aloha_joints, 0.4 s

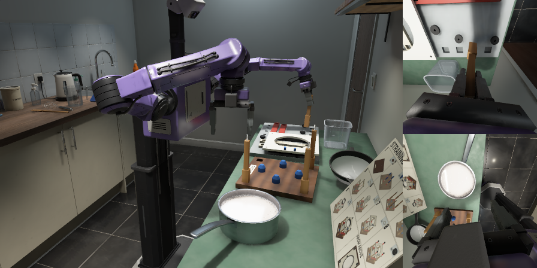R joints 154 72 50 112 67 131 -118, 410 -345 303, 0 0 -100, -96 -29 0, 94. L joints 140 73 35 70 -47 -85 8, 542 597 190, 30 -2 -95, 11 99 2, 21. Torso joints 765. Base. Camera 684 -1131 578, -40 86 -32, 91 42 -2
[2.435, 1.274, 0.617, 1.228, -0.826, -1.476, 0.137, 0.23, 2.688, 1.259, 0.868, 1.962, 1.161, 2.282, -2.052, 1.00, 0.765, 0.000, 0.000, 0.000]

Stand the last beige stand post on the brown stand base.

[2.601, 1.391, 0.630, 1.623, -0.851, -1.668, 0.218, 0.00, 2.687, 1.261, 0.869, 1.964, 1.160, 2.280, -2.050, 1.00, 0.765, 0.000, 0.000, 0.000]
